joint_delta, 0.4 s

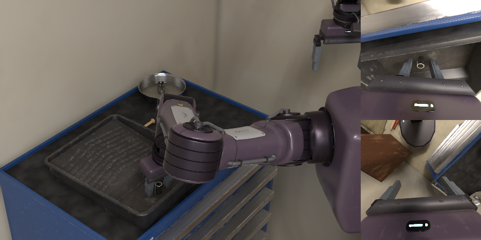R joints 146 9 -102 95 -84 55 173, 375 18 1235, 0 0 -100, 0 100 0, 110. L joints 58 136 -73 138 -58 1 129, 238 491 982, 22 13 -97, -50 86 0, 45. Torso joints 741. Camera -908 567 1998, 81 -9 -58, -10 -99 1

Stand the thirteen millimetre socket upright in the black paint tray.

R500501500501500500501500 L507536604509436588519500
